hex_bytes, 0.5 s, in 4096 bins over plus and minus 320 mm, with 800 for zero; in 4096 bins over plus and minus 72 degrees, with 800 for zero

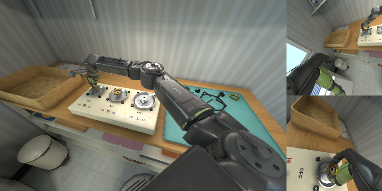R -321 392 507, 1 100 1, -70 0 72, 33, tips 15 20 125, 24 66 125, 7 69 125, -10 43 56, -22 42 51. L -477 73 -45, 0 100 0, 52 0 -85, 96, tips 15 12 123, 21 -106 124, 4 -106 125, -13 -107 122, -28 -104 102. Base. Head -32 43. Camera 1362, 0 68 73, 100 0 0

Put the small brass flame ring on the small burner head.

7FF7FC80C800800800D028047E080E7FC80D8027FC813806800800800800800800800800800800800800000800800800800800800800800800800800800800800800800800800800800
